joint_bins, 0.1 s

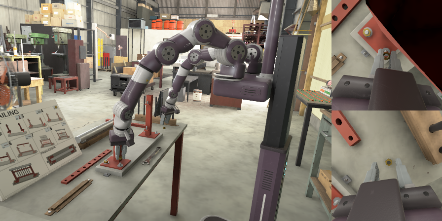R joints -5 90 0 67 -29 8 43, 577 -154 48, 28 -4 -96, -16 -99 0, 40. L joints 48 64 45 43 33 31 -114, 403 477 78, 22 -17 -96, -60 -80 1, 16. Torso joints 871. Base. Camera -258 1204 527, 51 -83 -24, -84 -53 5

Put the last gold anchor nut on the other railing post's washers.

128 129 128 127 128 128 128 108 128 128 128 128 128 128 128 0 128 128 128 128
